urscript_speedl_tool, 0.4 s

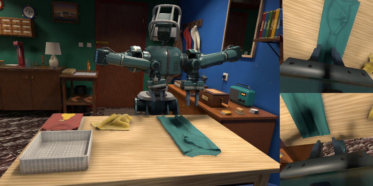R 124 294 1088, 17 98 2, -97 17 -17, 36. L 295 272 945, 3 98 -20, -99 0 -17, 37. Base. Camera 1229, 1 23 97, 100 -5 0

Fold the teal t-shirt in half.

speedl(in_tool([0.011, 0.002, -0.003, 0.00, -0.02, 0.05]), a=5) # right
rq_move(172) # right
speedl(in_tool([0.003, -0.004, 0.002, 0.00, -0.03, -0.04]), a=5) # left
rq_move(170) # left
set_base([0.000, 0.000, 0.000])
